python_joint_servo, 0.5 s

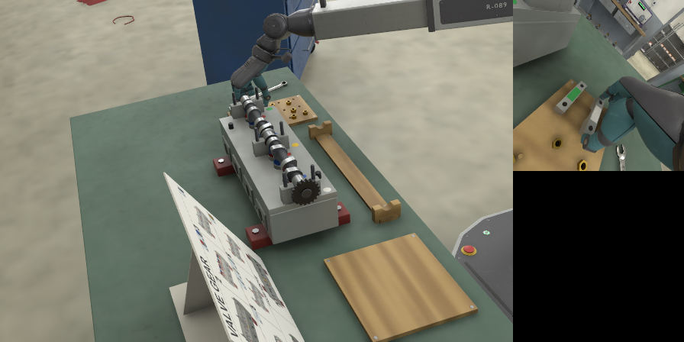R joints 31 84 264 25 -54 -44, 794 -361 19, 0 0 -100, 100 6 0, 45, tips 15 3 122, 16 93 121, 7 33 81, -8 30 74, -16 31 64. Torso joints 626. Base. Camera 1156 1193 850, -19 -82 -55, -95 29 -12
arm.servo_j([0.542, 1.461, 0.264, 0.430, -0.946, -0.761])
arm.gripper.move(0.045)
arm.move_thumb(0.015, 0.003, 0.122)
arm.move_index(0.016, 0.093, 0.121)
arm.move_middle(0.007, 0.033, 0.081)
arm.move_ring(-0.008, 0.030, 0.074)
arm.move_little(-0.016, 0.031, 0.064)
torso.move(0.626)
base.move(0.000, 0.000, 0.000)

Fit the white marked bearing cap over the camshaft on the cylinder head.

arm.servo_j([0.514, 1.587, 0.250, 0.377, -1.047, -0.663])
arm.gripper.move(0.030)
arm.move_thumb(0.016, 0.021, 0.122)
arm.move_index(0.016, 0.076, 0.123)
arm.move_middle(0.007, 0.031, 0.073)
arm.move_ring(-0.008, 0.028, 0.067)
arm.move_little(-0.016, 0.030, 0.059)
